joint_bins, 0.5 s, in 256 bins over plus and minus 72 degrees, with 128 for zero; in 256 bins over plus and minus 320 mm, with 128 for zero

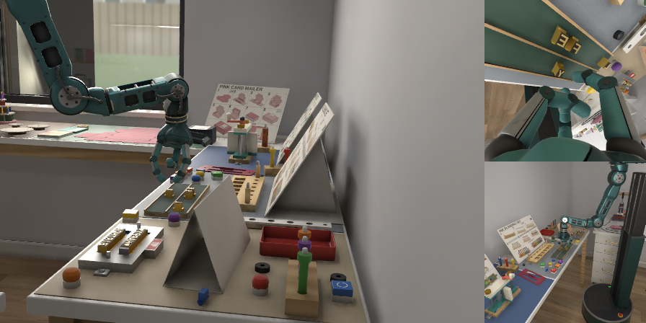R joints -4 14 90 13 -96 119, 443 -3 66, -16 -40 -90, -34 -84 43, 32, tips 0 29 107, 19 11 152, -19 11 153. Torso joints 831. Base. Camera 282 -1251 372, 27 94 -20, 96 -27 4

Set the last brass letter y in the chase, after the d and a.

126 129 123 128 133 129 56 128 128 128 128 128 128 128 128 128 128 128 128 128
